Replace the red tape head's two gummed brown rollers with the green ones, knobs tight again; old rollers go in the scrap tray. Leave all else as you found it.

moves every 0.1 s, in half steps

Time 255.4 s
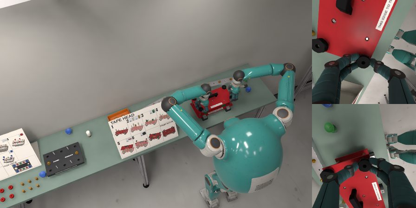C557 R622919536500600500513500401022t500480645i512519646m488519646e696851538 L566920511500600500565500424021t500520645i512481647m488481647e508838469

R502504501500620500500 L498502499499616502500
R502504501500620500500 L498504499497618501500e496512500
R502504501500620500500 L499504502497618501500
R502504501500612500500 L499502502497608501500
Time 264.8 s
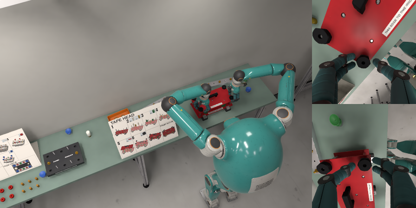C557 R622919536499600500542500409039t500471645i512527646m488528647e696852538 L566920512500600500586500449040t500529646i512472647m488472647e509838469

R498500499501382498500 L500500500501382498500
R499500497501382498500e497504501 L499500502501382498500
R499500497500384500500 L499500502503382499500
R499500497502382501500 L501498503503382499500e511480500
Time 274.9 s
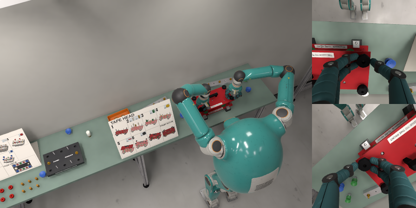C557 R622919536500600500403499522026t500478646i512521647m488522647e697858539 L565920512500600500407500463025t500522646i512479647m488480647e523817468

R498500499498562499500t500519492i500485495m500486495 L500500500498564499500t500481492i500514494m500513495
R498498499500596500500 L501498503497596501500i500514495
R498498499500612500500t500518493m500487496e499488497 L501498503499612502500t500482493i500514495m500513496
R498498499499616502500 L501498503499616502500
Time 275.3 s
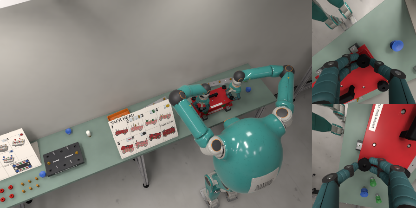C557 R622919536500600500442500581023t500480645i512519646m488519646e696857539 L565920512500600500406500535022t500520645i512480646m488481646e519821468

R498498499499618502500 L501498503499616502500
R498498499498616499500 L501498503497616501500
R498498499498616499500 L502498501497616501500e488520504
R497500501500616500500e497490501 L502498501500616500500
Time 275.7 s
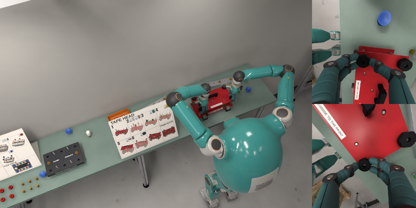C557 R622919536500600500524500597023t500480645i512520646m488519646e696857539 L566920512500600500465500594022t500520645i512480646m488481646e515826469

R497498501500616500500 L502500501500616500500
R497498501499616502500 L502500501499616502500
R497500501499616502500 L502498501499616502500e493514501
R499498502499616502500 L502498501499616502500
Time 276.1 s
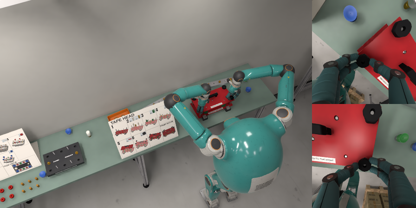C557 R622919536500600500589500545023t500480645i512520646m488520646e696855539 L566920512500600500549500587022t500520645i512480646m488481646e513831469

R499498502498618499500e498488499 L502500501497616501500
R499500502498618499500 L502500501497616501500
R499500502500616500500 L500500500499616502500
R501498503499616502500 L500500500499616502500e492514499
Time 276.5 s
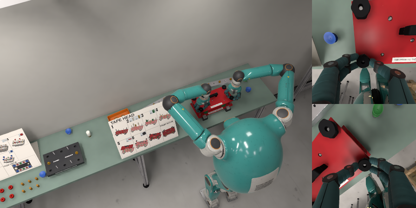C557 R621919536500600500592500461023t500480645i512520646m488520646e695854539 L566920512500600500598500520022t500520645i512480646m488481646e510835469

R501498503499616502500 L500500500499616502500
R501500503499616502500 L500500500499616502500
R502500501498616499500e500490500 L500500500497616501500e492512499
R502498501498616499500 L499500502497616501500
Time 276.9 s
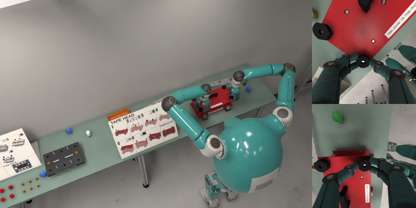C557 R622919536500600500530500405023t500480645i512520646m488520646e696852538 L566920511500600500579500439022t500520645i512480646m488481646e509838469

R502498501500616500500 L499498502498616499500
R502500501499616502500 L499498502500616500500e494512498
R502500501499616502500 L499500502499616502500
R503498499498616499500 L499500502499616502500
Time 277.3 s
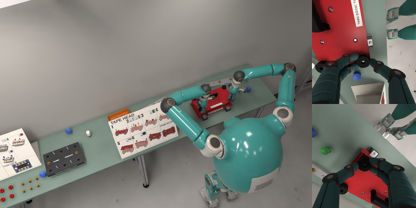C557 R622919536499600500448500415023t500480645i512520646m488520646e696851538 L566920511500600500505500400022t500520645i512480646m488481646e507841469

R501500498498616499500e498488499 L499500502497616501500e496512500
R501500498500608500500 L501500503497610501500
R501498498500568500500 L501500503500570500500
R500498500500526500500
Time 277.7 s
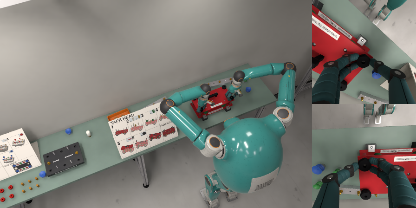C557 R622919536500600500408500462023t500480645i512520646m488519646e696849538 L565920511500600500445500416022t500520645i512481646m488481646e506844469

L502500501500504500500
hold
hold
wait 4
R500498500500498500500t500509497i500493498m500494498 L502500501500498500500t500491497i500507498m500507498
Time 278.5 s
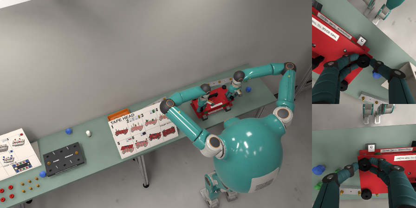C557 R622919536500600500408500462023t500480645i512520646m488519646e696849538 L565920511500600500445500417022t500520645i512480646m488481646e506844469

R500498500500496500500t500499500i500499500m500499500 L502500501500496500500t500499500i500501500m500501500
R500498500500492500500t500499500i500501500m500502500 L502500501500490500500t500501500i500498500m500498500
R500498500500480500500t500498500i500503500m500503500 L502500501500478500500t500502500i500497500m500497500
R499500502500442500500t500497500i500504500m500504500 L503500499501442498500t500503500i500496500m500496500e503490499
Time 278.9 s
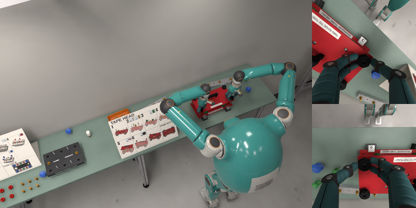C557 R622919536500600500411500455027t500477645i512522647m488521646e696849538 L565920511500600500452500412027t500523645i512479646m488479646e507843469

R499500502500404500500t500494500i500506500m500506500 L503500499503404499500t500506500i500494500m500494500
R500500500501386498500 L500500500503386499500t500506500m500494500
R498500499503382499500e499504502 L502500501501382498500t500504500i500496500e506484500
R497500501502382501500 L500500500501380498500
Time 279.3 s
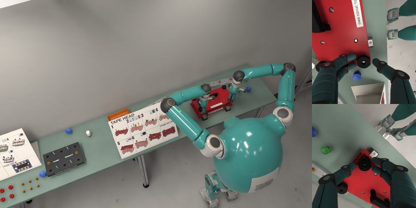C557 R622919536500600500458500409037t500472645i512527647m488526646e696851538 L566920511500600500517500401037t500529646i512474646m488474646e508841469

R498500499500382500500t500499500i500501500m500501500 L500500500503380499500
R498500499500380500500 L502500501503380499500e506484500
R498500499502380501500e497504501 L502500501501382498500
R500500500503382499500 L501498503501382498500
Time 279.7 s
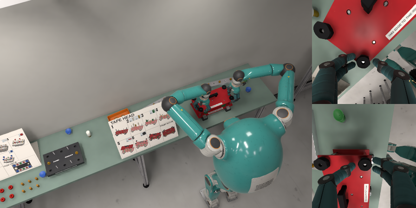C557 R621919536499600500553500415039t500471645i512528647m488528646e696853539 L566920512500600500592500460040t500529646i512472646m488472646e509837470

R501498498503382499500 L499498502503380499500
R499500497500380500500 L499500502503380499500e509482499
R498500499500380500500 L500500500503382499500
R501500498500382500500e500502500 L499498502501382498500
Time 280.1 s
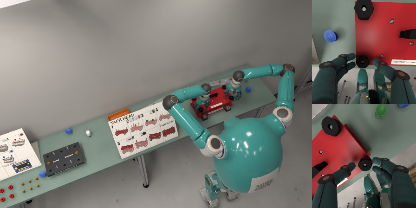C557 R621919536500600500599500488040t500471645i512528647m488528646e696854539 L566920512500600501589500546040t500529646i512472646m488472646e511834469

R501500498502382501500 L498500499501382498500e513482501
R501498498502380501500 L497500501503382499500
R503500499503380499500 L500500500503382499500
R502500501503382499500 L500500500501380498500e513478499
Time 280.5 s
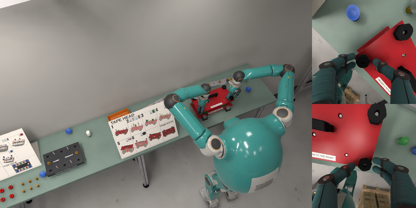C557 R622919536500600500572500569040t500471645i512528647m488528646e696855539 L566920512500600501521499598040t500529646i512472646m488472646e513830469

R500500500500382500500 L498500499501380498500
R501500498500382500500e502502501 L497498501503382499500
R503500499500390500500 L498500499501390498500
R502500501500430500500 L498500499500430500500e511486500
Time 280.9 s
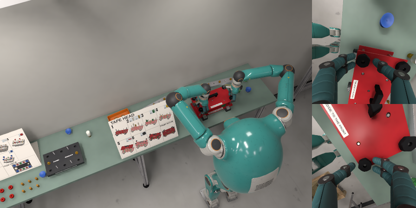C557 R622919535500600500495500600040t500471645i512528647m488528646e696856539 L565920512500600500439500580040t500529646i512472646m488472646e515826469

R499500502500474500500 L500498500500474500500
hold
hold
hold
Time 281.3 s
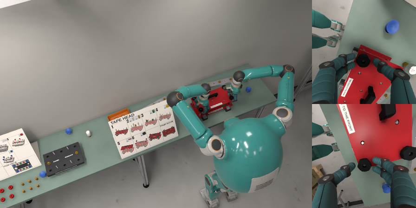C557 R622919536500600500484500599040t500471645i512528647m488528646e696856539 L565920512500600500431500572040t500529646i512472646m488472646e516825469

hold
Rt500508500i500491500m500492500 L500500500500502500500t500491500i500508500m500508500
R503498499500502500500t500512500i500488500m500489500 L501500498500504500500t500488500i500512500m500512500
R503500499500506500500t500512500i500488500m500489500 L501500498500506500500t500488500i500512500m500512500
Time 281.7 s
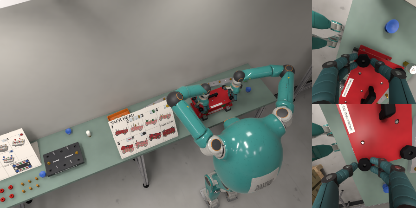C557 R622919536500600500485500599025t500478646i512521647m488521647e696856539 L565920512500600500432500573025t500522646i512479647m488479647e516825469

R500500500500510500500t500505499i500495499m500497500 L500500500500510500500t500495498i500504499m500504499
R500500500500518500500t500520491i500484493m500485494 L500502500500516500500t500479490i500515494m500514494
R500502500500530500500t500535479i500472486m500473487 L500502500500528500500t500464479i500527487m500526487
R499500502500564500500t500540473i500466482m500468483 L500500500499562502500t500460473i500532483m500531484
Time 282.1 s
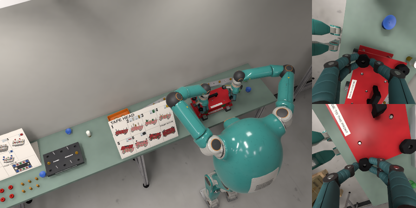C557 R622919535500600500504500600021t500481645i512519646m488519646e696856539 L565920512500600500447500585021t500519645i512481646m488481646e515826469

R499498502500600500500 L502498501499594502500t500459472i500534482m500533483
R499498502500618500500t500540473i500465482m500467483e498490499 L502498501499610502500t500459473i500533483e491516501
R499498502500620500500 L503498499499614502500
R499498502499620502500 L503498499499614502500i500534483
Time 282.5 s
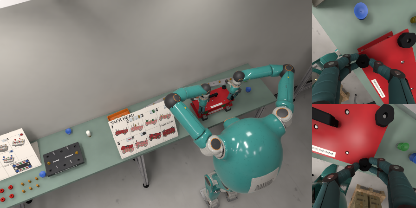C557 R621919536500600500578500563020t500481644i512519646m488519646e696855539 L566920512500600500524500597020t500519644i512481646m488481646e513830469

R501498503497622501500 L501498498497612501500
R501498503497622501500e498488499 L501498498497612501500e491514501
R501498503498620499500 L501498498499614502500
R501498503500620500500 L501498498499614502500
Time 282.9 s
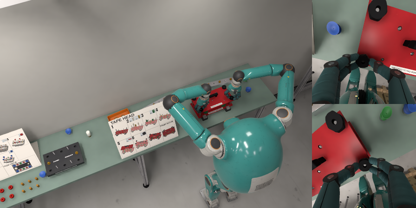C557 R621919536500600500598500478020t500481644i512519646m488519646e696854539 L566920512500600500588500547020t500519644i512481646m488481646e511834470

R501498503500620500500 L501498498500612500500e493512497
R502498501499620502500 L500498500498612499500
R502498501499622502500 L500498500499614502500
R502498501499622502500e503490499 L500498500499614502500
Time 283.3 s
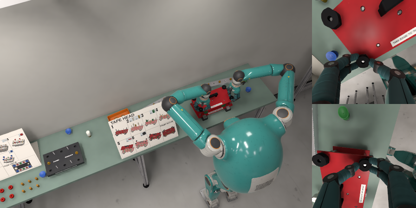C557 R622919536500600500544500410020t500481644i512519646m488519646e696853538 L566920511500600500594500465020t500519644i512481646m488481646e509837469

R502498501498620499500 L500498500497614501500e494510500
R503498499498620499500 L500498500497612501500
R503498499499620502500 L500498500499612502500
R503498499499620502500 L500498500500614500500e494510498
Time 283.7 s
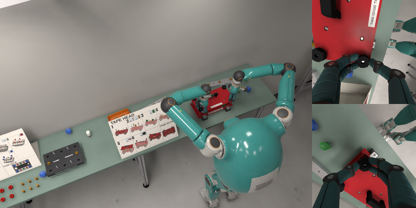C557 R622919536500600500459500409020t500481644i512519646m488519646e696851538 L566921511500600500537500407020t500519644i512481646m488481646e508840469

R501498498500614500500 L499498502498614499500
R501498498500574500500 L499498502497614501500
L499498502499606502500
L502498501500568500500
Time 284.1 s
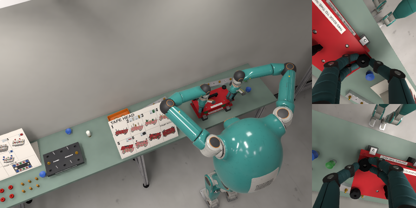C557 R622919536500600500425500434020t500481644i512518646m488519646e696850538 L565920511500600500463500407020t500519644i512481646m488482646e506843469

L504500502500528500500
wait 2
Rt500532482i500474488m500473488 L504498500t500468483i500527488m500525489
Rt500512496i500490497m500490497 Lt500488496i500510497m500509497
Rt500499500i500501500m500501500 Lt500501500i500499500m500499500
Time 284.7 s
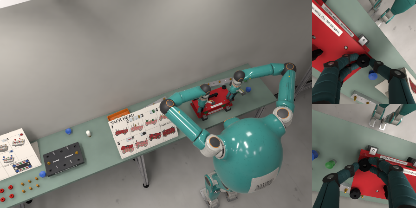C557 R622919536500600500425499433021t500481644i512518646m488520646e696850538 L565920511500600500459500409020t500519644i512480646m488482646e506844469

R499494502t500498500i500502500m500502500 L504494500t500502500i500498500m500498500
R499482502t500498500i500503500m500503500 L503482499t500502500i500497500m500497500e503484497
R500466500t500497500i500503500m500503500 L501466498t500503500i500496500m500497500
R503444499t500488500i500513499m500511500 L501444498t500513500i500488500m500487500
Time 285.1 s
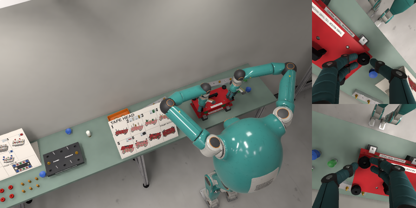C557 R622915536499600500424499435028t500477645i512521647m488523646e697849537 L565916511500600500457500410028t500523645i512477647m488479646e507841468

R507426499t500480500i500521500m500519500 L499428493t500521500i500481500m500479500
R525410493t500474500i500526500m500525500e524452477 L488410476t500526500i500475500m500474500
R545406484t500473500i500527500m500527500 L479406457t500526500i500474500m500473500
R566422475 L470422436
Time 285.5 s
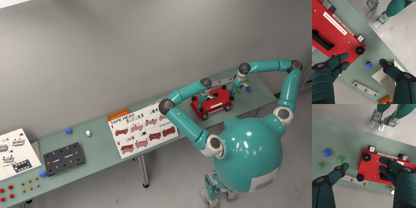C557 R627897535499600500424499435079t500451646i512547647m488548647e702839533 L563898507500600501457501410080t500550646i512452647m488452647e504833461

R578448471 L464448425e466474424
R571466475 L467466433e470482430
R555478481 L475478449e479490446
R530490490 L485490472
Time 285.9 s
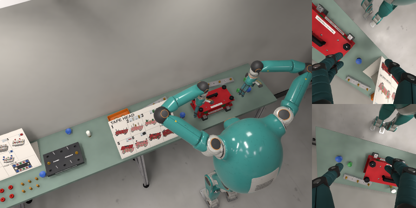C557 R642889529499600500424499435099t500441645i512558647m488558647e717837524 L556890493500600501457501410099t500559645i512443647m488442647e498829446

R510498497
hold
R499500502
hold
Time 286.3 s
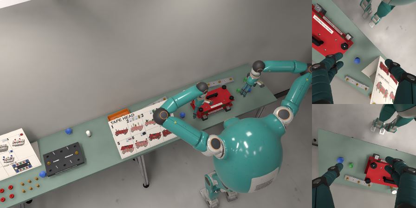C557 R643888529499600500424499435100t500441645i512558647m488558647e718837523 L556890492500600500457500410099t500559645i512443647m488442647e498829445

hold
L500498500
hold
hold
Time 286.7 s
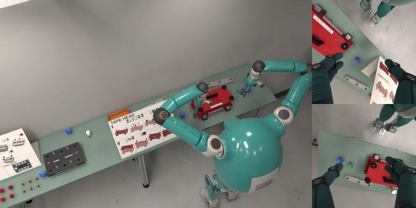C557 R643888529499600500424499435100t500441645i512558647m488558647e717837523 L556889492500600500457500410099t500559645i512443647m488442647e498829445

hold
hold
hold
hold
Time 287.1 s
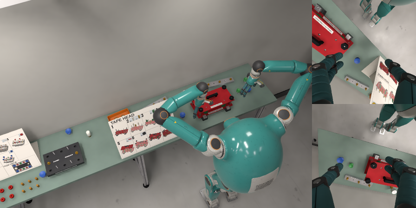C557 R643888529499600500424499435100t500441645i512558647m488558647e717837523 L556889492500600500457500410099t500559645i512443647m488442647e498829445

done
